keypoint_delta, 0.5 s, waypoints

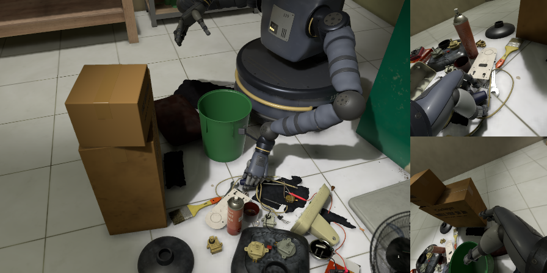R -56 594 1212, 17 57 -80, -97 25 -3, 96, tips 15 -12 123, 21 106 124, 4 106 125, -13 107 122, -28 104 102. L 138 1041 875, -34 94 3, 10 0 99, 30, tips 15 -16 125, 15 -77 125, 6 -44 75, -10 -40 67, -22 -39 60. Camera 1064, -1 67 74, 100 2 0

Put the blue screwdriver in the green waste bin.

L515502498499500496500500505t501500499i500500500m500500500r500500500l501500499
